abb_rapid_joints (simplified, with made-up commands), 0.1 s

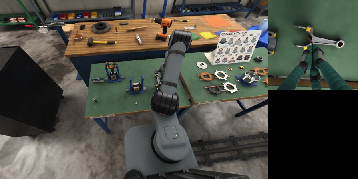R joints 0 24 54 100 -3 24 2, 596 -166 70, 9 -2 -100, 57 82 3, 4. Torso joints 839. Camera 10 160 860, 55 -7 -83, -12 -99 0
MoveAbsJ [0.5,23.7,53.6,100.3,-3.4,24.0,2.5], v10, fine, tool0;
g_MoveTo 4.0;
Set_torso [838.7];

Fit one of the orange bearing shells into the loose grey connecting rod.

MoveAbsJ [1.7,22.9,54.5,102.3,-5.6,25.9,-1.9], v300, fine, tool0;
g_MoveTo 0.5;
